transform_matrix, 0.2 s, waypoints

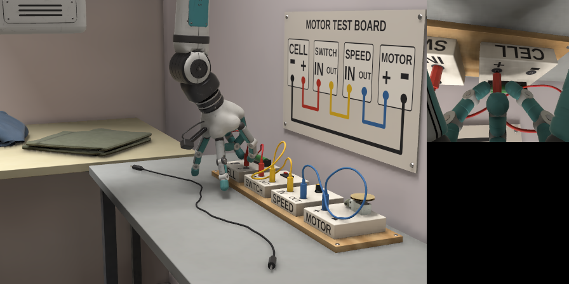R 533 41 65, 53 11 -84, 57 69 45, 93, tips 0 -125 123, 111 -36 129, 11 15 146, 12 -17 93, -18 -5 146. Base. Camera -40 -1259 383, 35 92 -20, 93 -36 -1
matrix: -0.624 0.571 0.534 0.533 0.720 0.686 0.107 0.041 -0.305 0.451 -0.838 0.065; gripper: 0.093; thumb: 0.000 -0.125 0.123; index: 0.111 -0.036 0.129; middle: 0.011 0.015 0.146; ring: 0.012 -0.017 0.093; little: -0.018 -0.005 0.146
base: 0.000 0.000 0.000

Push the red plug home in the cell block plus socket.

matrix: -0.623 0.569 0.538 0.536 0.716 0.692 0.097 0.041 -0.316 0.445 -0.838 0.075; thumb: 0.000 -0.124 0.123; index: 0.112 -0.036 0.129; ring: 0.012 -0.017 0.092
